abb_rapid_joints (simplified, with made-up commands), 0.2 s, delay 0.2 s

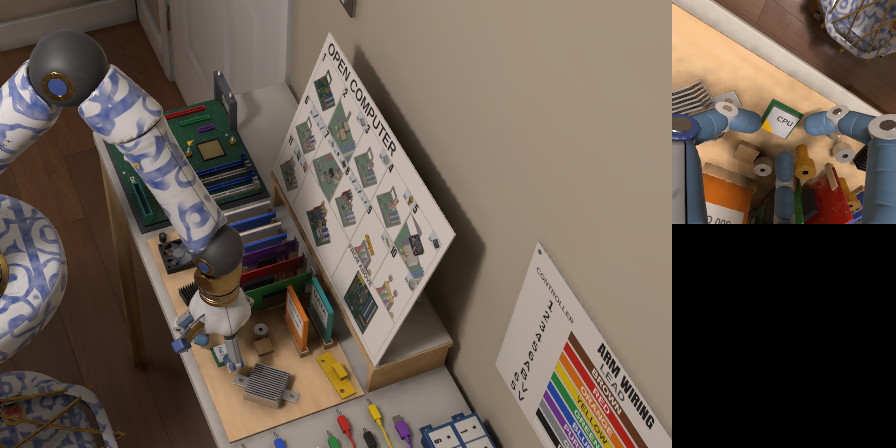R joints 11 35 -23 117 25 33 -144, 411 -210 33, 0 0 -100, -2 100 0, 41, tips 0 -30 133, 24 14 132, -24 14 132. Torso joints 522. Base. Camera 121 -1083 1516, 29 55 -78, 91 -40 6
MoveAbsJ [11.5,35.2,-23.5,116.7,25.5,32.7,-144.1], v10, fine, tool0;
g_MoveTo 41.0;
Set_thumb [0.0,-30.5,133.3];
Set_index [23.7,14.1,132.4];
Set_middle [-23.6,14.1,132.4];
Set_torso [521.9];
Set_base [0.0,0.0,0.0];

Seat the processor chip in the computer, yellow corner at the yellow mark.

MoveAbsJ [11.9,36.8,-22.6,116.0,26.1,31.9,-144.2], v50, fine, tool0;
g_MoveTo 37.7;
Set_thumb [0.0,-28.6,132.5];
Set_index [25.4,14.9,132.7];
Set_middle [-25.3,14.9,132.7];
Set_base [0.2,0.2,0.0];
